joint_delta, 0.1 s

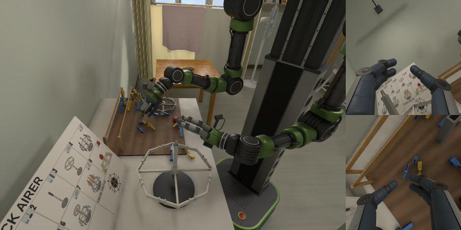R joints 19 -11 123 16 -57 139, 502 -359 116, 32 -27 -91, -93 -26 -25, 23, tips 0 -20 146, 12 20 147, -12 19 147. L joints -16 -6 102 81 -57 -40, 533 -66 260, 63 -63 44, -29 -72 -63, 28, tips 0 23 145, 12 -22 147, -12 -22 147. Torso joints 640. Base. Camera 899 302 662, -53 -61 -58, -77 64 3

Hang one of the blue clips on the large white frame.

R516586417491395614501t500500500i500500500m500500500 L500499501500500500501t500500500i500500500m500500500 B500500500
